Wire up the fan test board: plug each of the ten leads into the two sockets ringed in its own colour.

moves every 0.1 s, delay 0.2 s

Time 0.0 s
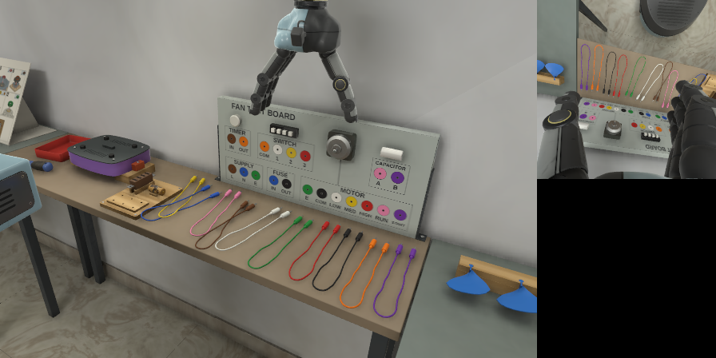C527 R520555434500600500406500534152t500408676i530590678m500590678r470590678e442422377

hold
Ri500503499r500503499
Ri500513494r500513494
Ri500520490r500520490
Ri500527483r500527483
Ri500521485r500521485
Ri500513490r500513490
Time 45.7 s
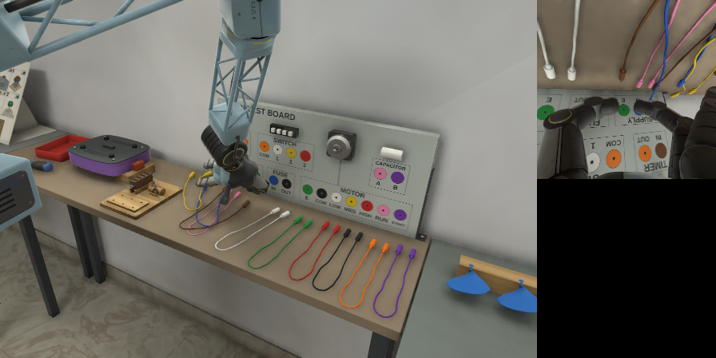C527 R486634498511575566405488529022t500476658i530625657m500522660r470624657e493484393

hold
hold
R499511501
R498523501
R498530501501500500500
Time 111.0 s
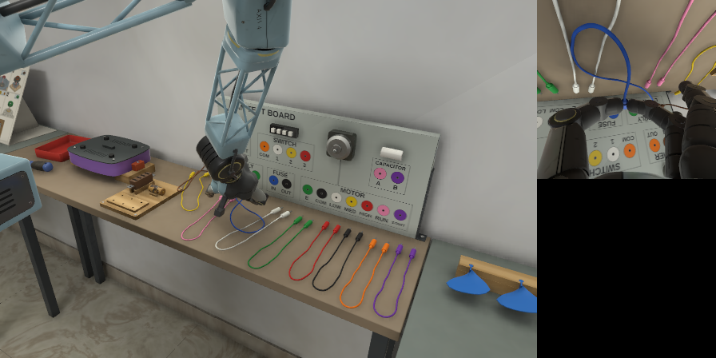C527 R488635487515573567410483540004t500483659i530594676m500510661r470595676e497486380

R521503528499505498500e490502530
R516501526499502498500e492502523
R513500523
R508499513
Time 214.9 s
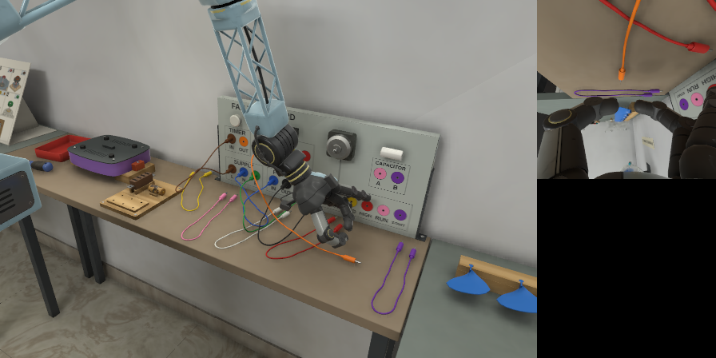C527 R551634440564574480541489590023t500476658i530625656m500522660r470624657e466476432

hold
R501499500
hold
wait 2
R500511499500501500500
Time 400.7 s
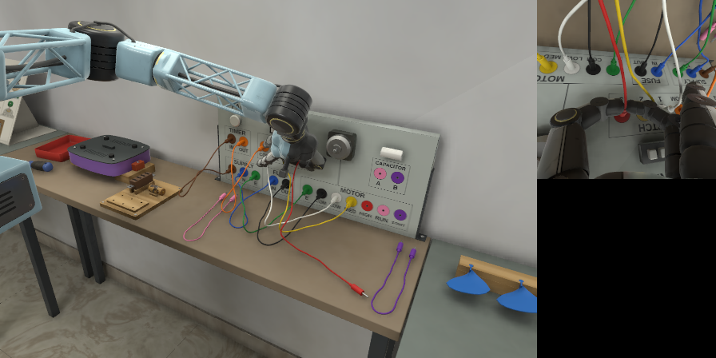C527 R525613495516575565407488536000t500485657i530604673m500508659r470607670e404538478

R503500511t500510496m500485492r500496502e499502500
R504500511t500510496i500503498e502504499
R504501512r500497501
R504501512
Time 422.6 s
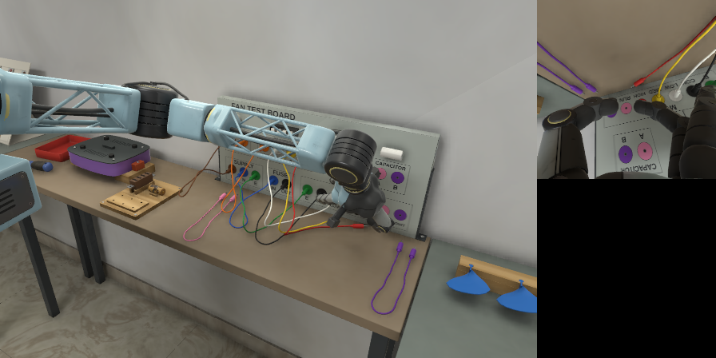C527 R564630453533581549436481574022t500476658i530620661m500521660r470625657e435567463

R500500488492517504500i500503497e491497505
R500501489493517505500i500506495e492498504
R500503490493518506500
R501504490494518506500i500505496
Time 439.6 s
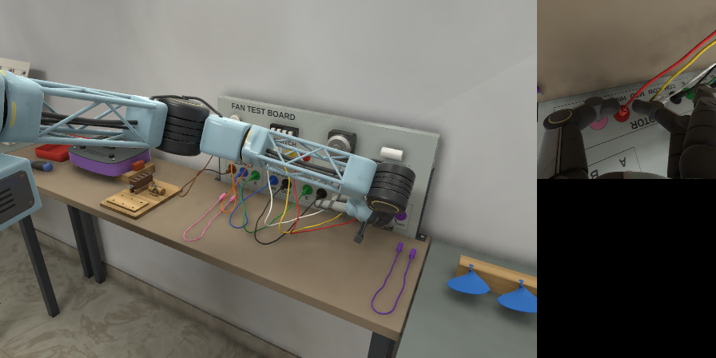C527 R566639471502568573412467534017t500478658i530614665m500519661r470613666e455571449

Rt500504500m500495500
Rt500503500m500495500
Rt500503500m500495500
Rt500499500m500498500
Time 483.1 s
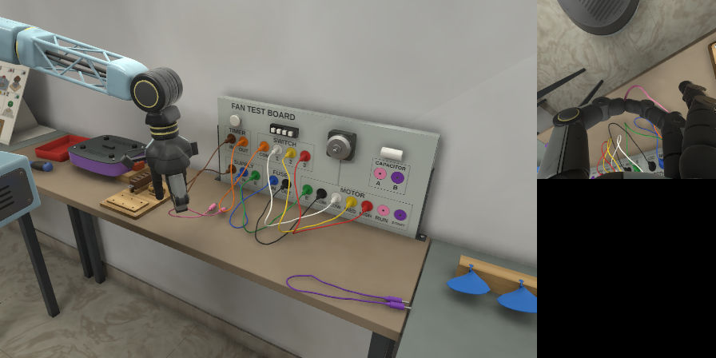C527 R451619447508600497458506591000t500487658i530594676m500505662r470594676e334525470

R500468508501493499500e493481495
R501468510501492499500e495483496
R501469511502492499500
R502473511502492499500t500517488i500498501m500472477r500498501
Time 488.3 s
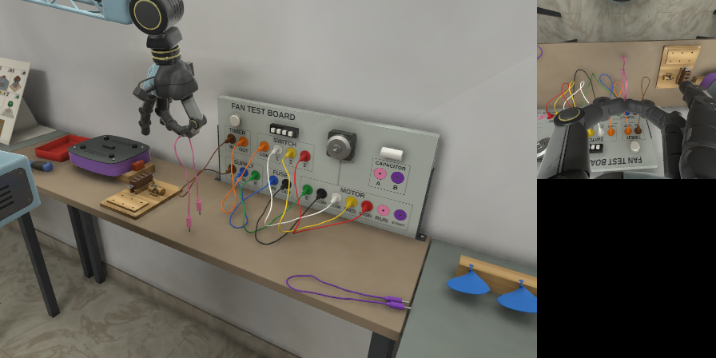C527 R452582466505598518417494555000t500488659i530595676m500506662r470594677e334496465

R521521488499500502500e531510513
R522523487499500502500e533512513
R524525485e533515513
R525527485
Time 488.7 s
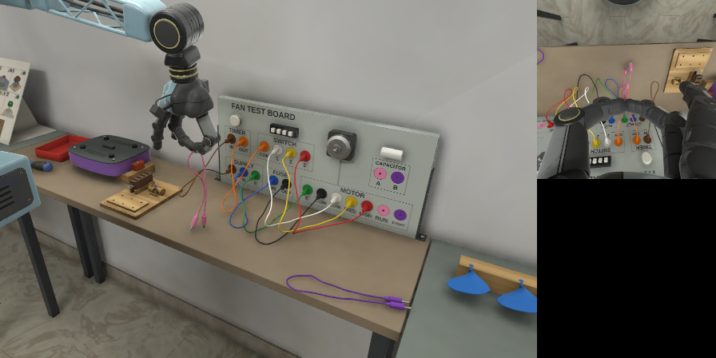C527 R460591461502599517417492555000t500488659i530595676m500506662r470594677e346499471

R526527485499500500500m500481486
R526528485t500513491m500478483
R526528484499500500500t500515490m500475481e536521508
R525529484t500517488m500472478e535523507
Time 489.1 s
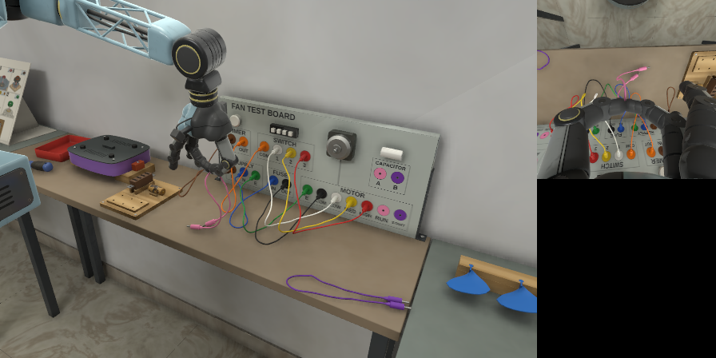C527 R471602455501599516417492555000t500488659i530595676m500505662r470594677e360505476

R525529485i500499501m500473478e533523506
R524530486500500500500t500514491i500498501m500477483r500498500e532522505
R524530486t500515490m500475481r500499500e533522503
R523531486t500517488i500499500m500472478e531523502
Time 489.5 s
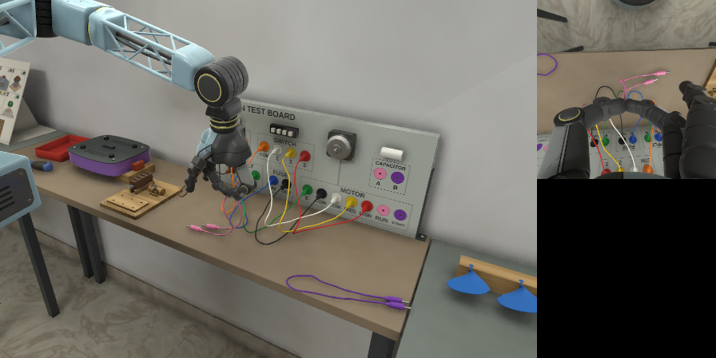C527 R481614449501599515417492555000t500488659i530594676m500505662r470594677e375514479

R523531485t500519486i500501500m500470475r500501500e530523501
R523530486t500517488i500501500m500472478e532521499
R524530486t500519486m500470475e532523498
R522528487t500521485m500468472
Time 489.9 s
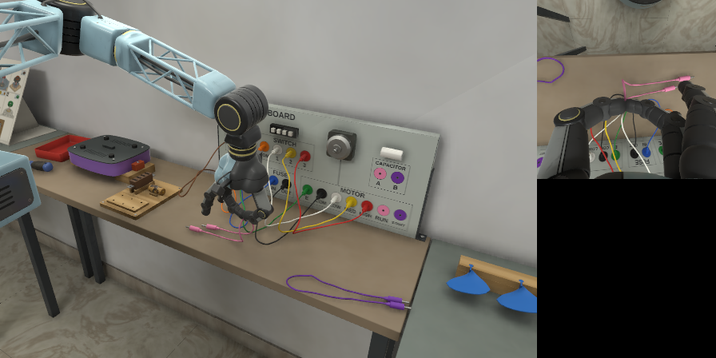C527 R491627443500599515417492555000t500488659i530594677m500505662r470594677e389523480

R519525488
R516521490
R515519492r500501499
R513517492t500518488i500499500m500471477r500499500e514515497
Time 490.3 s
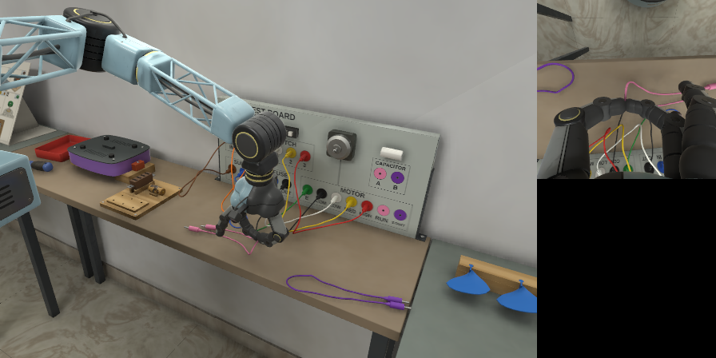C527 R499638438500599515417492555000t500488659i530594677m500506662r470594677e401532479

R512517493t500515490i500495502m500476482r500495502e515515496
R512516492t500511492m500480486r500494502e514515496
R511514494t500510494i500498501m500483488r500497501
R507509496t500503496i500508496m500492492r500509496
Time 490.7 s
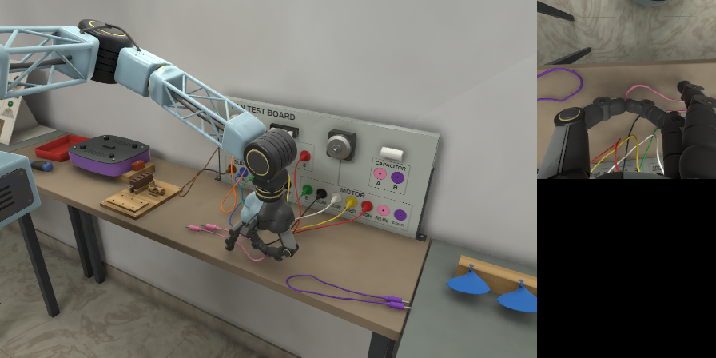C527 R505646435500599515417492555000t500488659i530591678m500506662r470591678e408538477

Rt500492498i500515493m500509496r500521490
Rt500483499i500521488m500521498r500530482
Rt500481501i500518489m500523500r500521486
Rt500487501i500516489m500515501r500515489
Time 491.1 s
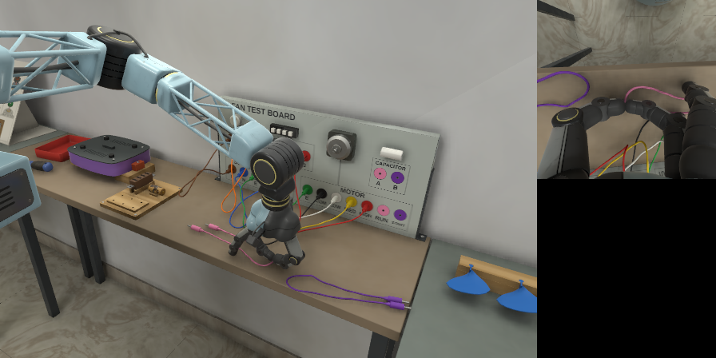C527 R507649434500599515417491555001t500485657i530602673m500509659r470604672e412541476

Rt500494500i500513490r500508494
Rt500498500
Rr500501499
hold
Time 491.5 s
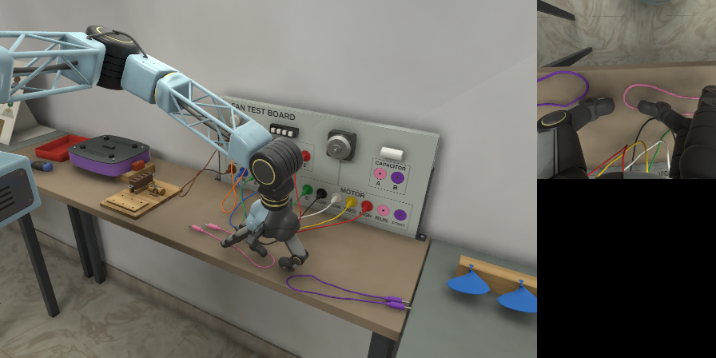C527 R507649434500599515417492555036t500469657i530623658m500528660r470625657e412541476

R500499500
R500492500r500502498
R500485500
R498480500501497499500
R496480501502494499500t500502500m500498500r500502498
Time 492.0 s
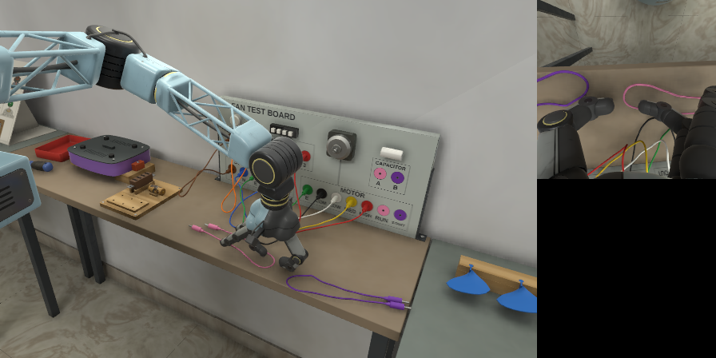C527 R507648434500599515417492555036t500469658i530623658m500528660r470623659e412540476

R494480503504490499500t500505500m500495500e498489501
R492481504505487499500t500505500e497492501
R490483504506485499500t500504500m500495500
R490483505507484499500t500503500
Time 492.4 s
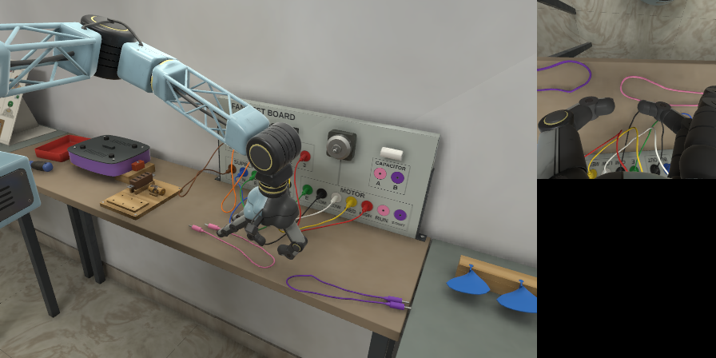C527 R506639435501598518413492548032t500471658i530623658m500526660r470622659e410535477

R490484505507484500500t500503500
R491484506506485500500t500502498i500500499m500494497r500501499
R491486505506486500500t500499500i500501498m500500501r500502498
R492488504505488501500t500501500i500502498m500498500e504496499
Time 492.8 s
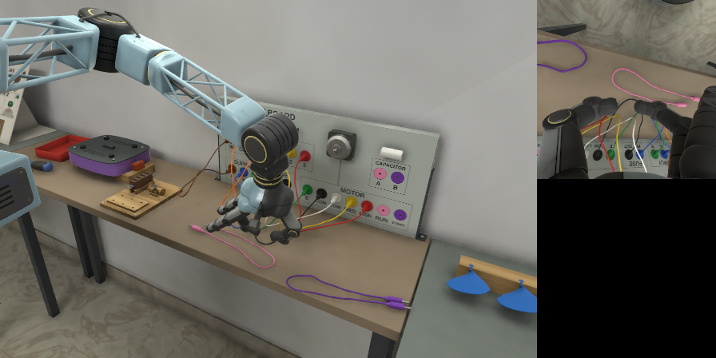C527 R502632437497596527404490526024t500475658i530623658m500522660r470622659e410531477

R496492502503493501500i500503497m500502502r500504496
Ri500503497
R500499500501499500500i500503497m500502500r500505496
Ri500503497m500501500r500503497
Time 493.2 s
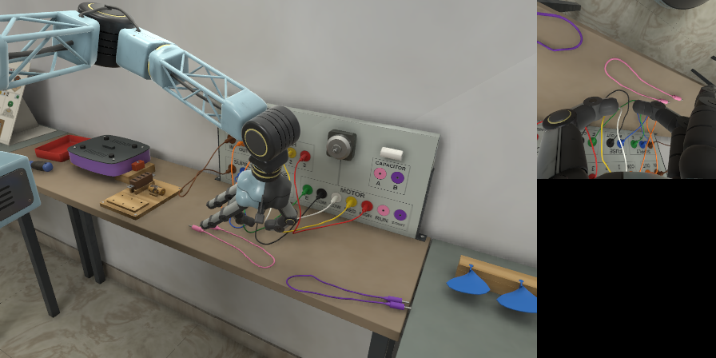C527 R499628439492594532401488510021t500476658i530620661m500520660r470621660e411529477

Ri500503497
R499500501i500503497r500501499
R495501505502494500500i500503497
R491501509504487500500
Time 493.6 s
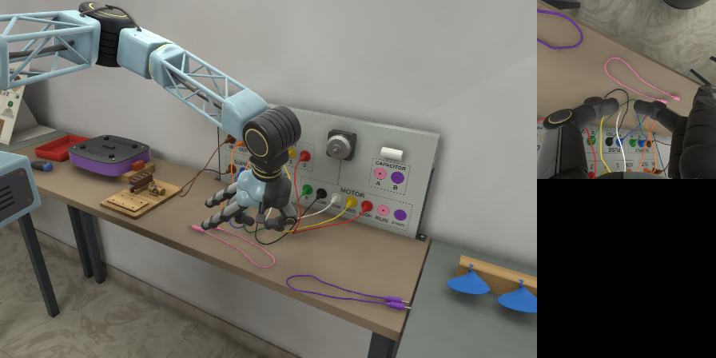C527 R499627439492594533401488509022t500476658i530618663m500521660r470624658e412529477

R488501512506483500500i500505496
R487500513506482501500
R486501513506481502500i500506495e502504500
R486501514506481502500i500505496e503504500
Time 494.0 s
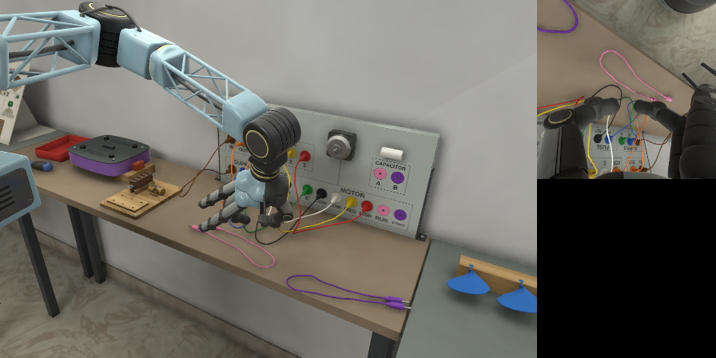C527 R495628442487593535401488494022t500476658i530616664m500521660r470625657e412529477

R487502514506481502500i500504496e507488498
R487501514506482503500i500503497e511480497
R487500514506482503500e512481496
R487501514505482503500e511480496
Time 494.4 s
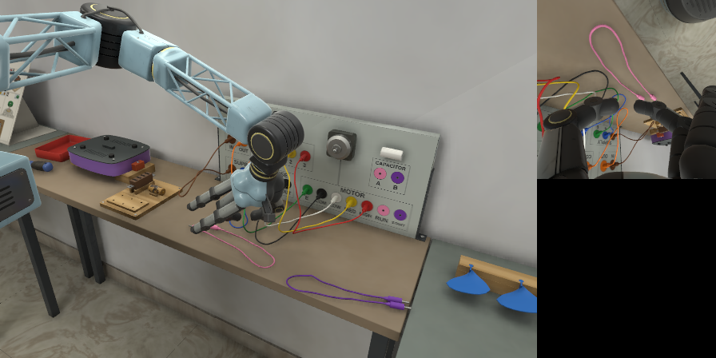C527 R489628447475589538407488466022t500476658i530623659m500521660r470625657e413528477

R486504514505481503500e510486496
R487503515505481504500
R486504515504481504500e505495498
R486505516504482504500e507489497
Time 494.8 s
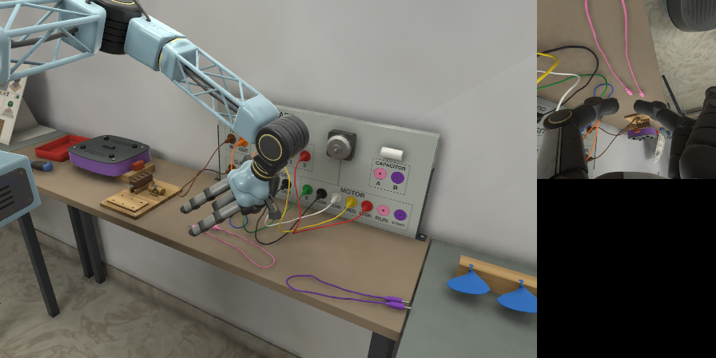C527 R484629453461585536419488442022t500476658i530624657m500521660r470625657e417520475

R486506516504482505500e506495498
R486507516503481505500
R486508516502481505500e501504500
R485507517502481504500e505495498
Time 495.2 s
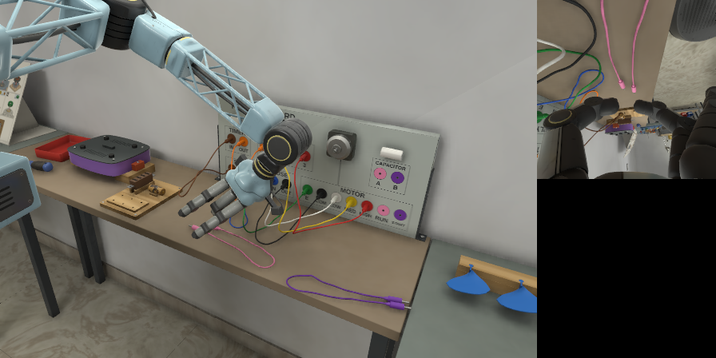C527 R477631459448580529438487423022t500476658i530624657m500521660r470625657e419518474

R487506515503483504500e505495498
R489505513502485504500
R493505507
R498501503500497501500
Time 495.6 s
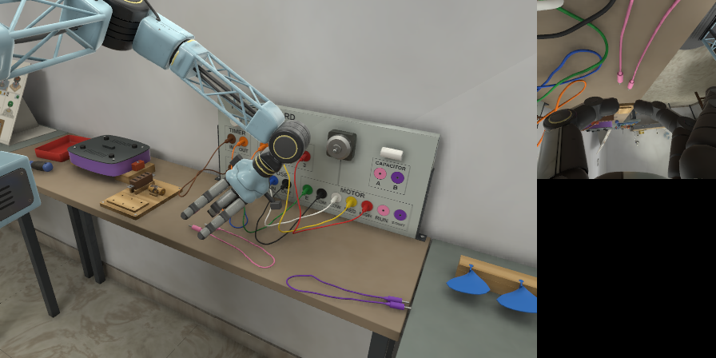C527 R471633466436576516462487409022t500476658i530624657m500521660r470625657e420518474

hold
hold
R499508501500498498500
R498516500500497497500
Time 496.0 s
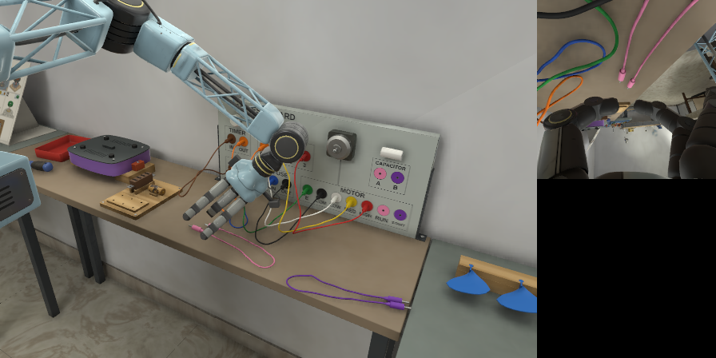C527 R470635467434574511469487406022t500476658i530624657m500521660r470625657e420519474

R497521500500496496500
R498521500500496497500
R498519500500497497500
R499515500
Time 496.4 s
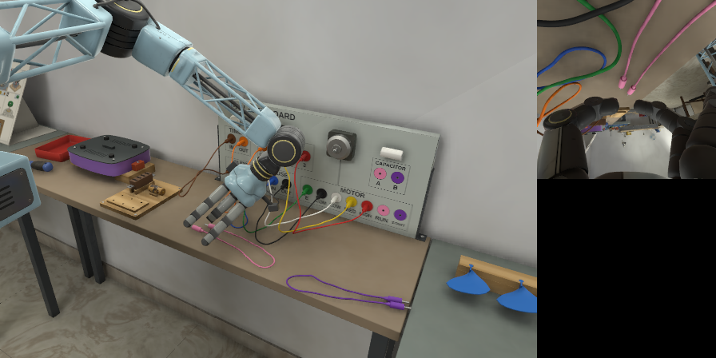C527 R469640467436576509472488405022t500476658i530624657m500521660r470625657e419522475

R499508500500499499500
R500503500
R500500500500500500500
hold
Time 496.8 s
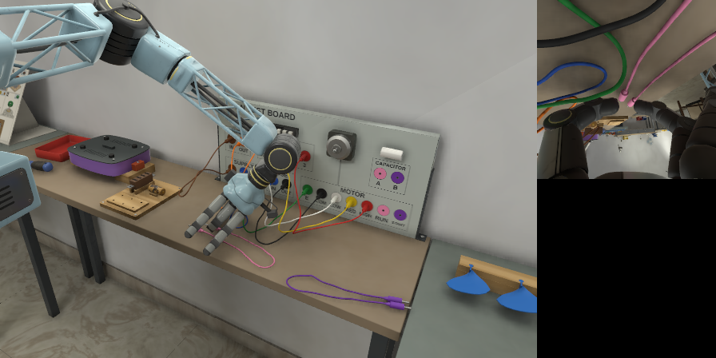C527 R469646467437578507475488404022t500476658i530624657m500521660r470625657e418526475

R500501500
R500506500
R499511500500501501500
R499513500
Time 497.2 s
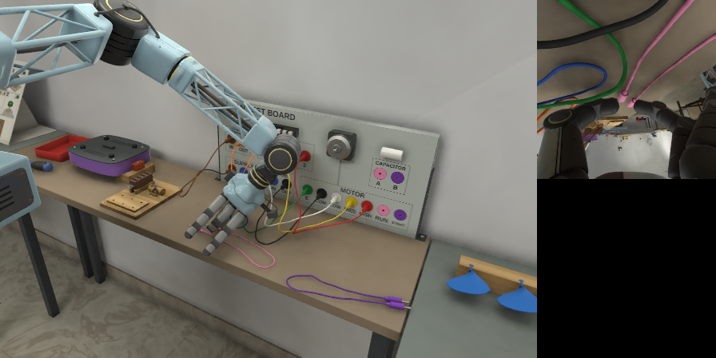C527 R469646468437577507475488404022t500476658i530624657m500521660r470625657e418526475

R500511501501500501500e504511499
R500507500
R500506499t500502502m500496500
Rm500495500
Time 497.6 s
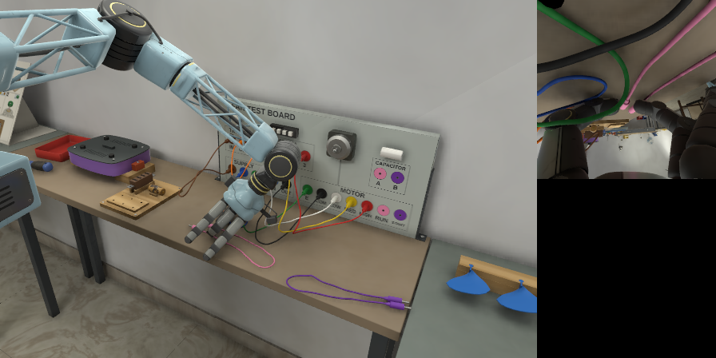C527 R468650468436577508475489404020t500478656i530624657m500521660r470625657e419529475

Rt500502503m500495500
Rt500502502m500495500
Rt500502502m500495500
Rt500502502m500495500
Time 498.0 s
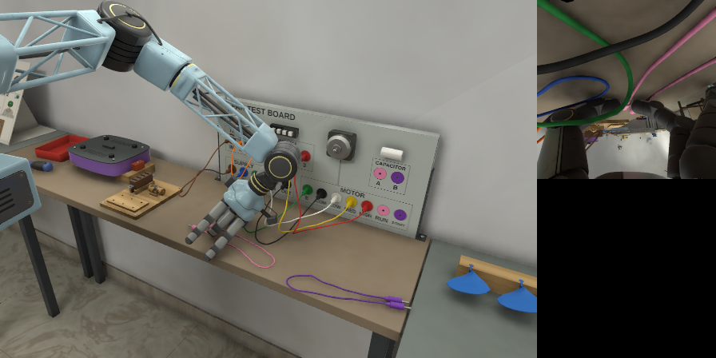C527 R468650468436577508475490404013t500480656i530624657m500517660r470625657e419529475

Rt500502502m500495500
Rt500500501m500495497r500499501
Rt500507496i500494505m500484489r500494505
Rt500514492i500493506m500475481r500493506
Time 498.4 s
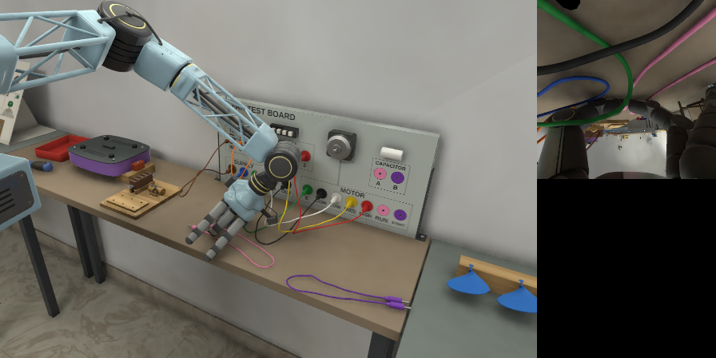C527 R469650468437577508475490404007t500482656i530624657m500512661r470625657e419529475

R499502498t500517491i500492506m500472480r500492506
R500495498t500518491i500492506m500471480r500492506
R499486498t500519490i500492506m500471479r500492506
R499477499t500518490i500492505m500472480r500492505
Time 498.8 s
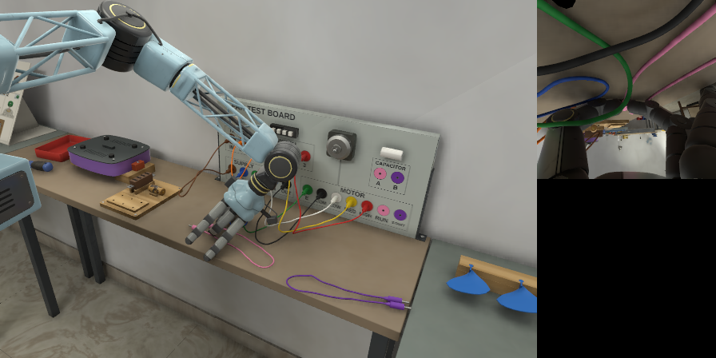C527 R469650468437577508475490404006t500482656i530618662m500511659r470618662e419529475

R500474500t500515491i500492505m500476483r500492505
R500475500t500511493i500492505m500481487r500492505
R500481500t500508495i500492505m500485490r500492505
Ri500492505r500492505e497498501
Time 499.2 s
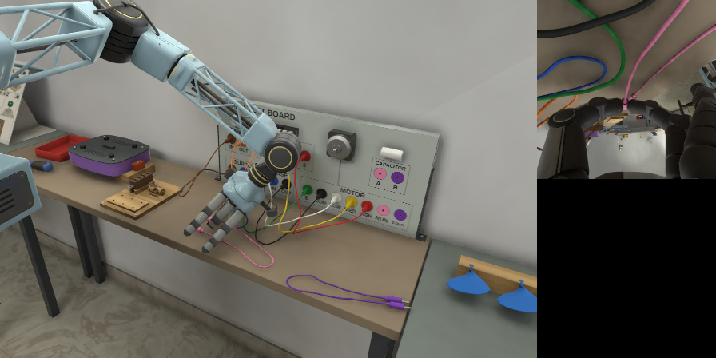C527 R468641468436577508475489404005t500483657i530607670m500511661r470607670e417522475

R500498500i500492504m500485491r500493504
hold
Rr500499500
R501498499500502500500i500498501
